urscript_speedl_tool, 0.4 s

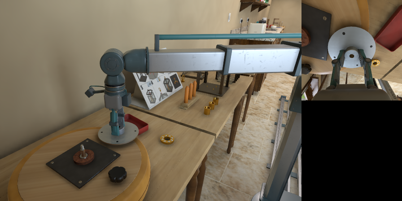R -110 363 574, 0 100 0, 23 0 97, 39. Base. Camera 1270, 0 41 91, 100 0 0

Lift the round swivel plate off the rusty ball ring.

speedl(in_tool([-0.002, 0.000, 0.026, 0.00, 0.00, 0.00]), a=5)
rq_move(95)
set_base([0.000, 0.000, 0.000])
